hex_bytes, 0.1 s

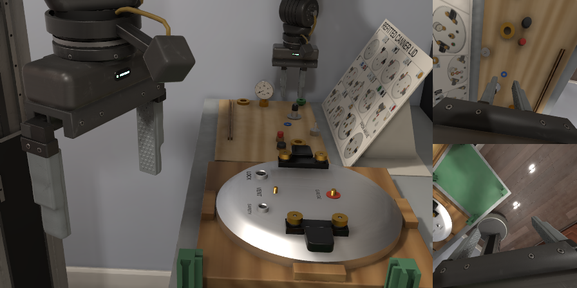R -90 231 394, 0 100 0, -50 0 -86, 110. L 202 458 1282, -1 100 0, -100 -1 7, 32. Base. Camera 567, 1 43 90, 100 -2 0

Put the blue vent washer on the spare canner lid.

8008008008008008000007D98038B67FC8027F7B57800800800
